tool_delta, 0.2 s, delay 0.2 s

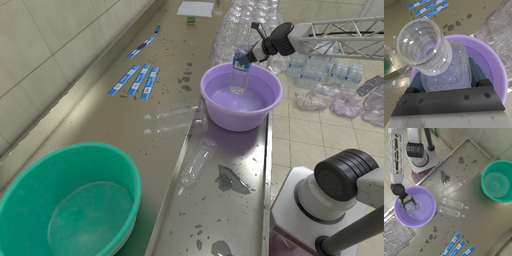R 231 548 890, -67 63 40, 52 0 86, 73. Camera 814, -1 76 65, 100 1 0

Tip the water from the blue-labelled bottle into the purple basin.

R515500487500502500496
